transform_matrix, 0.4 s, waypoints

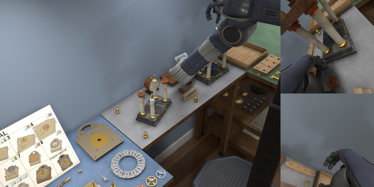R 416 -364 1133, 0 0 -100, 93 -35 0, 42, tips 14 18 124, 24 75 125, 6 75 125, -10 40 66, -22 39 59. L 422 -117 850, 7 1 -100, -13 99 0, 42, tips 15 -18 125, 24 -76 126, 6 -76 125, -10 -40 66, -22 -39 60. Base. Camera -210 1108 1889, 49 -60 -63, -80 -59 -7
right matrix: 0.355 0.935 -0.001 0.416 0.935 -0.355 0.002 -0.364 0.002 -0.002 -1.000 1.133; gripper: 0.042; thumb: 0.014 0.018 0.124; index: 0.024 0.075 0.125; middle: 0.006 0.075 0.125; ring: -0.010 0.040 0.066; little: -0.022 0.039 0.059
left matrix: -0.989 -0.134 0.067 0.422 -0.134 0.991 0.009 -0.117 -0.067 0.000 -0.998 0.850; gripper: 0.042; thumb: 0.015 -0.018 0.125; index: 0.024 -0.076 0.126; middle: 0.006 -0.076 0.125; ring: -0.010 -0.040 0.066; little: -0.022 -0.039 0.060
base: 0.000 0.000 0.000

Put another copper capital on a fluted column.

right matrix: 0.355 0.935 -0.001 0.416 0.935 -0.355 0.002 -0.365 0.002 -0.001 -1.000 1.133; thumb: 0.015 0.018 0.124; ring: -0.010 0.041 0.065
left matrix: -0.988 -0.140 0.069 0.423 -0.140 0.990 0.010 -0.117 -0.070 0.000 -0.998 0.839; gripper: 0.043; ring: -0.010 -0.041 0.066
